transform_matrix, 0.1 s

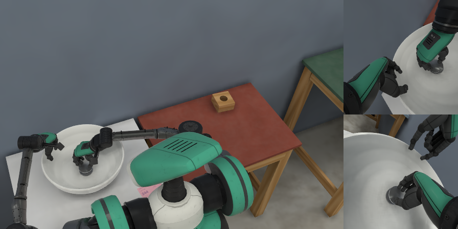R 528 189 75, 0 0 -100, 56 83 0, 25, tips 15 26 125, 21 67 125, 4 66 126, -13 66 122, -28 68 109. L 569 299 164, -1 -1 -100, -86 51 0, 23, tips 15 -20 124, 16 -74 126, 6 -44 74, -10 -41 66, -21 -39 60. Base. Camera -467 307 1470, 60 -31 -74, -41 -91 5
right matrix: -0.825 0.564 0.000 0.528 0.564 0.825 -0.002 0.189 -0.001 -0.002 -1.000 0.075; gripper: 0.025; thumb: 0.015 0.026 0.125; index: 0.021 0.067 0.125; middle: 0.004 0.066 0.126; ring: -0.013 0.066 0.122; little: -0.028 0.068 0.109
left matrix: -0.509 -0.861 -0.006 0.569 -0.861 0.509 -0.010 0.299 0.011 0.001 -1.000 0.164; gripper: 0.023; thumb: 0.015 -0.020 0.124; index: 0.016 -0.074 0.126; middle: 0.006 -0.044 0.074; ring: -0.010 -0.041 0.066; little: -0.021 -0.039 0.060
base: 0.000 0.000 0.000

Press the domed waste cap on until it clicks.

right matrix: -0.826 0.564 0.000 0.528 0.564 0.826 -0.002 0.190 -0.001 -0.002 -1.000 0.073; gripper: 0.021; thumb: 0.015 0.028 0.125; index: 0.021 0.065 0.125; middle: 0.004 0.064 0.125; little: -0.027 0.068 0.109
left index: 0.015 -0.074 0.126; little: -0.021 -0.039 0.059
